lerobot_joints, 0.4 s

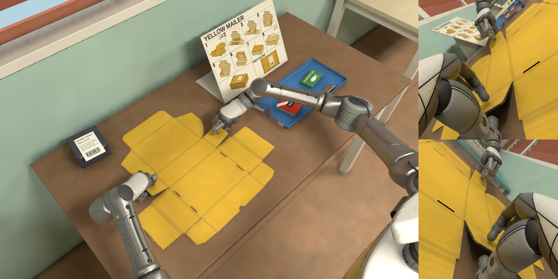R joints 61 46 -50 67 120 -54 -69, 777 -174 799, 20 34 -92, 15 92 37, 14, tips 16 30 122, 18 72 124, 7 47 80, -11 44 71. L joints 52 36 -23 67 97 -71 -65, 779 190 801, 20 -33 -92, -14 92 -36, 13, tips 16 -30 123, 18 -72 124, 7 -47 80, -11 -43 71. Torso joints 591. Base. Camera 187 486 1901, 43 -43 -79, -71 -70 0
{"right_j1.pos": 60.7, "right_j2.pos": 46.0, "right_j3.pos": -49.6, "right_j4.pos": 67.4, "right_j5.pos": 119.7, "right_j6.pos": -54.4, "right_j7.pos": -68.9, "right_grip.pos": 13, "right_thumb_x.pos": 16.3, "right_thumb_y.pos": 29.7, "right_thumb_z.pos": 122.0, "right_index_x.pos": 17.6, "right_index_y.pos": 72.0, "right_index_z.pos": 123.7, "right_middle_x.pos": 6.6, "right_middle_y.pos": 47.1, "right_middle_z.pos": 80.5, "right_ring_x.pos": -10.9, "right_ring_y.pos": 43.6, "right_ring_z.pos": 71.4, "left_j1.pos": 51.9, "left_j2.pos": 36.0, "left_j3.pos": -22.7, "left_j4.pos": 66.7, "left_j5.pos": 96.8, "left_j6.pos": -70.9, "left_j7.pos": -65.1, "left_grip.pos": 13, "left_thumb_x.pos": 16.2, "left_thumb_y.pos": -29.7, "left_thumb_z.pos": 122.6, "left_index_x.pos": 17.6, "left_index_y.pos": -72.0, "left_index_z.pos": 124.0, "left_middle_x.pos": 6.6, "left_middle_y.pos": -46.6, "left_middle_z.pos": 80.4, "left_ring_x.pos": -10.9, "left_ring_y.pos": -43.3, "left_ring_z.pos": 71.2, "t1.pos": 591.4, "forward.pos": 0.0, "left.pos": 0.0, "turn_left.pos": 0.0}

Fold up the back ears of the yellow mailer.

{"right_j1.pos": 63.0, "right_j2.pos": 45.1, "right_j3.pos": -49.8, "right_j4.pos": 70.5, "right_j5.pos": 120.5, "right_j6.pos": -52.0, "right_j7.pos": -65.3, "right_grip.pos": 13, "right_thumb_x.pos": 16.2, "right_thumb_y.pos": 30.1, "right_thumb_z.pos": 121.8, "right_index_x.pos": 17.1, "right_index_y.pos": 71.9, "right_index_z.pos": 123.6, "right_middle_x.pos": 6.6, "right_middle_y.pos": 47.2, "right_middle_z.pos": 80.7, "right_ring_x.pos": -10.8, "right_ring_y.pos": 43.1, "right_ring_z.pos": 70.8, "left_j1.pos": 53.1, "left_j2.pos": 34.8, "left_j3.pos": -22.9, "left_j4.pos": 70.9, "left_j5.pos": 96.8, "left_j6.pos": -68.7, "left_j7.pos": -60.4, "left_grip.pos": 13, "left_thumb_x.pos": 16.3, "left_thumb_y.pos": -30.1, "left_thumb_z.pos": 122.6, "left_index_x.pos": 17.7, "left_index_y.pos": -72.2, "left_index_z.pos": 124.2, "left_middle_x.pos": 6.5, "left_middle_y.pos": -46.6, "left_middle_z.pos": 80.5, "left_ring_x.pos": -10.9, "left_ring_y.pos": -43.4, "left_ring_z.pos": 71.1, "t1.pos": 591.6, "forward.pos": 0.0, "left.pos": 0.0, "turn_left.pos": 0.0}
